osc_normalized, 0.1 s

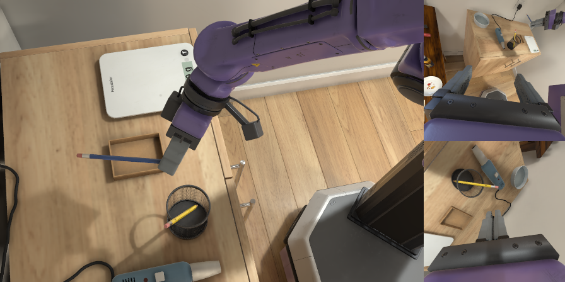R 372 -518 227, 59 -6 -81, 80 23 56, 6. L 479 35 322, 6 -77 -64, -90 -31 30, 94. Camera 612 -340 952, -39 -18 -90, -54 84 7

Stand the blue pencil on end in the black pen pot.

[0.087, 0.039, 0.051, 0.100, -0.032, -0.050, 1.00, 0.000, 0.000, 0.000, 0.000, 0.000, 0.000, -1.00]
